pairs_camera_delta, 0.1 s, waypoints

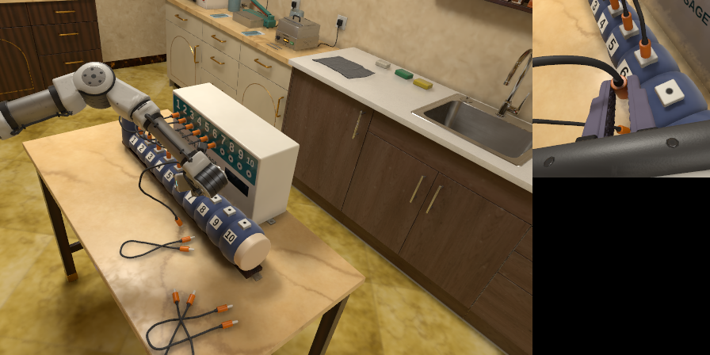R -231 3 1121, -44 -3 90, 89 -18 43, 14. Base. Camera 1687, 13 -79 -59

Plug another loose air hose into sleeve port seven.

position x=+6 y=-3 z=+9 rotation rx=+0.0 ry=+0.5 rz=-0.4 grip=-14 | base forward=+0 left=+0 turn_left=+0.0
